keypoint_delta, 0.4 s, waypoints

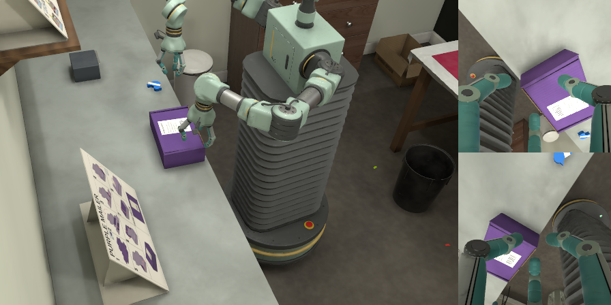R -150 1219 1619, -4 98 -18, 94 9 31, 38, tips 0 -27 146, 23 14 147, -24 14 147. L -38 1242 1279, -13 99 7, -94 -10 -32, 74, tips 0 45 147, 39 -22 147, -39 -23 147. Base. Camera 2269, 4 72 70, 100 -6 0

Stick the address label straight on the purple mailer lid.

R501500499504500502496499499t500500500i501500500m500500500 L524482436495499509503498513t500501500i500500500m500500500 B500501500
